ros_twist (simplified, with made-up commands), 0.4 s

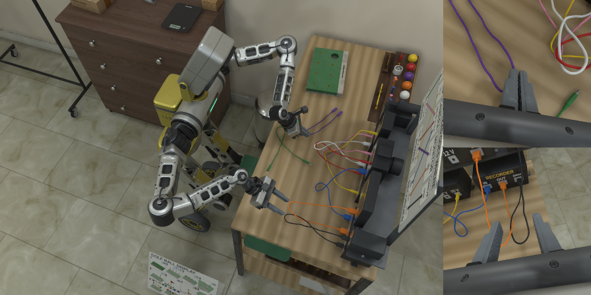R 499 -289 1005, 82 -2 -57, -2 -100 0, 45. L 489 137 880, 60 24 -76, 36 -93 0, 2. Base. Camera 582 -847 2292, -26 47 -84, 93 37 -7

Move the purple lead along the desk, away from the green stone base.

right_twist: {linear: {x: 0.000, y: 0.000, z: 0.000}, angular: {x: 0.00, y: 0.00, z: 0.00}}
right_gripper: {position: 0.045}
left_twist: {linear: {x: -0.096, y: -0.213, z: -0.014}, angular: {x: 0.00, y: 0.00, z: 0.04}}
left_gripper: {position: 0.000}
cmd_vel: {linear: {x: 0.000, y: 0.000}, angular: {z: 0.000}}
